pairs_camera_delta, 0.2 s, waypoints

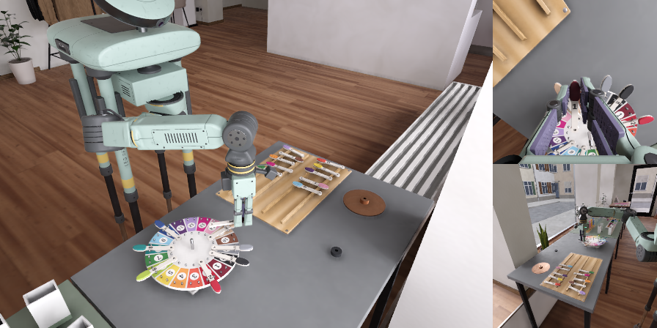R -11 133 876, 1 83 55, 19 54 -82, 17. Base. Camera 690, -1 -83 -55

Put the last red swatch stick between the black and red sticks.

position x=-12 y=+43 z=-73 rotation rx=+0.1 ry=+29.3 rz=+19.4 grip=-5 | base forward=+0 left=+0 turn_left=+0.0
